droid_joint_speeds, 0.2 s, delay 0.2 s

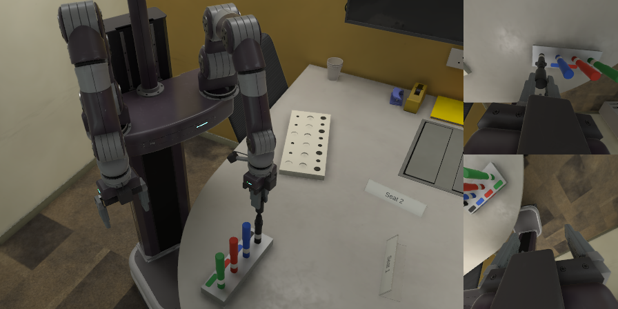R joints 15 4 29 118 0 30 -15, 342 -264 318, 0 0 -100, 0 -100 0, 94. L joints -14 20 45 88 0 26 31, 416 103 216, 0 0 -100, 29 -96 0, 23. Torso joints 811. Base. Camera 1148 -443 1184, -64 40 -65, 54 84 -1

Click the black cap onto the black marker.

[0.00, 0.00, 0.00, 0.00, 0.00, 0.00, 0.00, 0.00, 0.00, 0.19, 0.07, -0.10, 0.00, -0.15, 0.00, 1.00, 0.000, 0.000, 0.000, 0.00]
